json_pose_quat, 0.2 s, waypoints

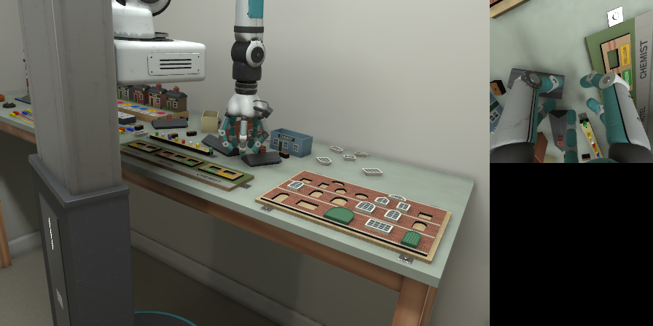R 344 -29 911, 0 0 -100, -53 85 0, 57, tips 0 -37 146, 35 -11 146, 21 29 147, -21 29 146, -34 -11 147. Base. Camera -315 -819 1244, 61 71 -35, 77 -63 6
{"arm": {"position": [0.344, -0.029, 0.911], "rotation": [0.001, 0.276, -0.961, 0.001], "gripper": 0.057, "thumb": [0.000, -0.037, 0.146], "index": [0.035, -0.011, 0.146], "middle": [0.021, 0.029, 0.147], "ring": [-0.021, 0.029, 0.146], "little": [-0.034, -0.011, 0.147]}, "base": [0.000, 0.000, 0.000]}

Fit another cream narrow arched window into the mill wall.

{"arm": {"position": [0.342, 0.027, 0.914], "rotation": [0.002, 0.297, -0.955, 0.002], "index": [0.034, -0.011, 0.146], "middle": [0.022, 0.029, 0.146], "ring": [-0.022, 0.030, 0.147]}}
